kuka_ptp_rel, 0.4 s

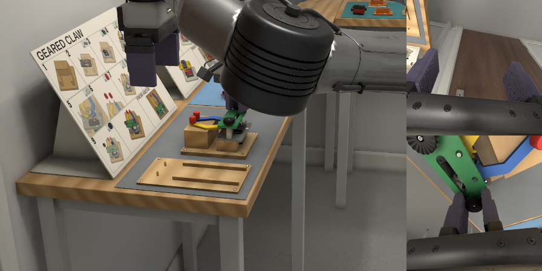R joints 92 43 -103 109 -93 78 -4, 492 -185 86, 0 0 -100, 94 -33 0, 23. L joints 108 53 -88 102 104 -104 51, 499 292 315, 0 0 -100, 0 100 0, 94. Torso joints 318. Camera 148 1203 605, 27 -88 -38, -96 -28 -4

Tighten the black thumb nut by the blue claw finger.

R: PTP_REL {A1 0.68, A2 0.26, A3 -0.15, A4 0.26, A5 0.55, A6 -0.28, A7 46.65}
R: GRIP(0.0)
L: PTP_REL {A1 0.39, A2 -0.16, A3 0.16, A4 -0.32, A5 0.31, A6 -0.44, A7 -0.04}
SET_torso({t1 -4.6})
